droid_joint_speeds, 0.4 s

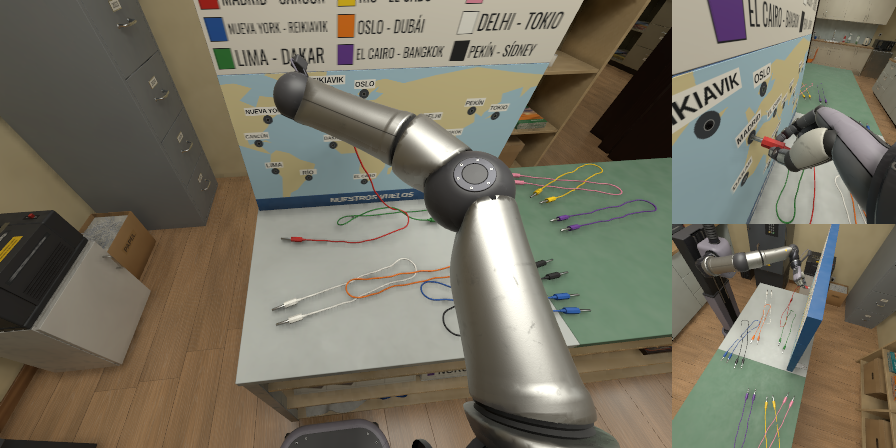R joints 113 9 72 57 -118 -95 149, 679 -91 288, 68 -3 -74, -5 -100 0, 2, tips 12 30 103, 13 51 104, 6 38 53, -9 36 47. Torso joints 769. Base. Head -6 49. Camera 127 -9 589, 66 -7 -75, -10 -99 0

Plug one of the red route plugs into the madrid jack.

[0.01, 0.00, 0.00, 0.00, 0.00, 0.00, 0.00, 1.00, 0.000, 0.000, 0.000, 0.000, 0.000, 0.000, 0.000, 0.000, 0.000, 0.000, 0.000, 0.000, 0.000, 0.000, 0.000, 0.000, 0.00, 0.00]
